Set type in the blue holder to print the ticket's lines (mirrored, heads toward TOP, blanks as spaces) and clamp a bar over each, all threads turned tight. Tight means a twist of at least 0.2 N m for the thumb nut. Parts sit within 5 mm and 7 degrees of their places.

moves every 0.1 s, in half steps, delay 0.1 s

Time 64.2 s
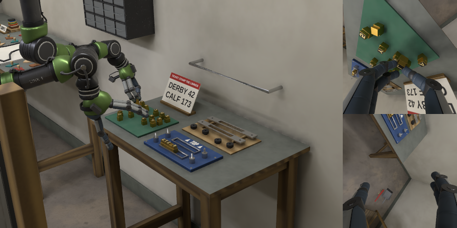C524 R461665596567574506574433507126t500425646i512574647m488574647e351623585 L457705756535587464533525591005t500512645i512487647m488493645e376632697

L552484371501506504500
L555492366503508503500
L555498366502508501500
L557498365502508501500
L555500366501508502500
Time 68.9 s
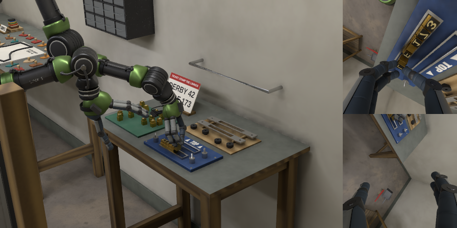C524 R461665595567574506574433507126t500425646i512574647m488574647e351623585 L499708656518592465547523585005t500512645i512487647m488493645e403627689

L497512503
L495512504
L495514506
L495512506
L497510503
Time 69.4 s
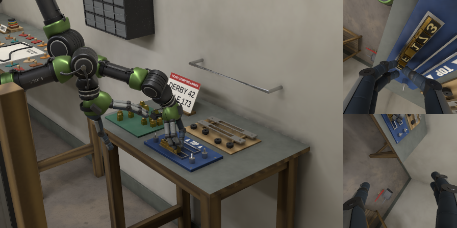C524 R461665595567574506574433507126t500425646i512574647m488574647e351623585 L499711657518592465547523585005t500512645i512487647m488493645e403627689

Lt500498500i500504499
L498500501t500500499i500501500
Lt500501500i500498500m500498500
L498496501t500503500i500497500m500497500
Lt500503500i500496499m500496500
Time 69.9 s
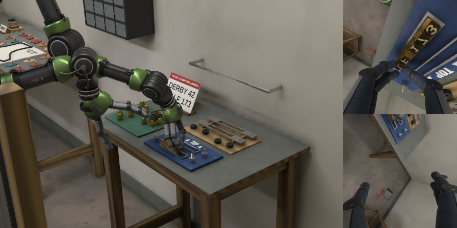C524 R461665595567574506574433507126t500425646i512574647m488574647e351623585 L499712657518592465547523585008t500514645i512486647m488492645e404627689

hold
Lt500502500i500499500m500495501
Lm500495501
Lt500501500m500495501
L497486505
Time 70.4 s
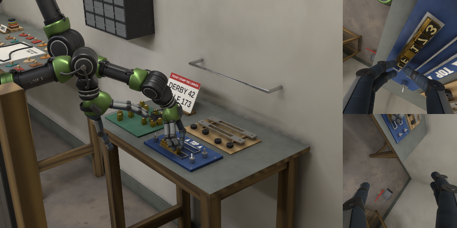C524 R461665595567574506574433507126t500425646i512574647m488574647e351623585 L499712657518592465547523585015t500517645i512483647m488486646e404627689

L493464512t500501500m500498501
L486452539
L472456575499500498500
L461470609
L452484628497500497500
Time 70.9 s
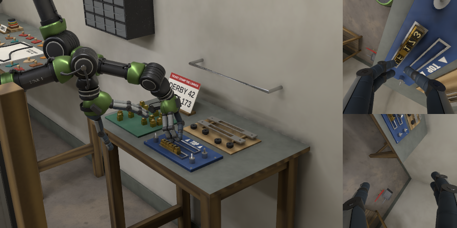C524 R461665595567574507574433507126t500425646i512574647m488574647e351623585 L496705666518592465547523585018t500518645i512483647m488483647e396630693

L450492637
L451496639497498497500
L451498639496498495500
L450498637
L450500637498498494500
